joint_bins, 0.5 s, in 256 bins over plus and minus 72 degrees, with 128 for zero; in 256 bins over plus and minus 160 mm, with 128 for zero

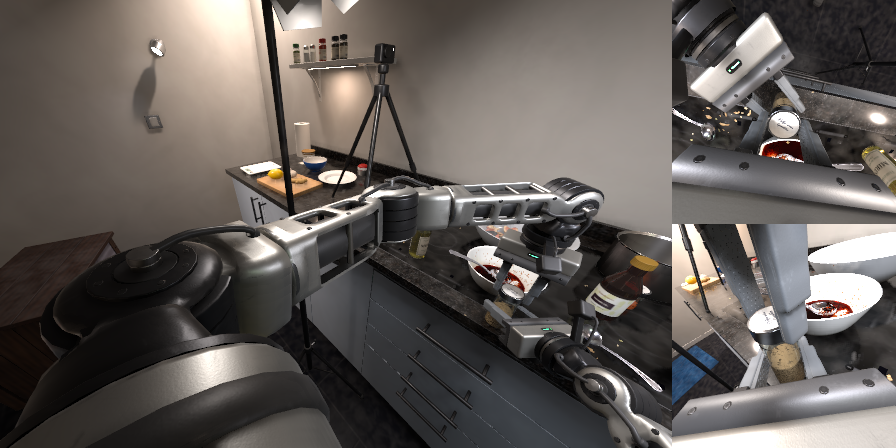R joints 47 6 -60 65 -109 19 -30, 585 132 49, 52 80 -31, 84 -55 0, 38. L joints 83 15 -78 53 -101 94 -136, 582 126 106, -1 -1 -100, -13 99 0, 43. Torso joints 479. Base. Head 55 32. Camera 91 73 474, 49 69 -53, 82 -57 0

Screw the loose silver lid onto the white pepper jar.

127 127 129 128 123 127 133 76 128 128 128 128 128 128 129 86 128 128 128 128 128 128
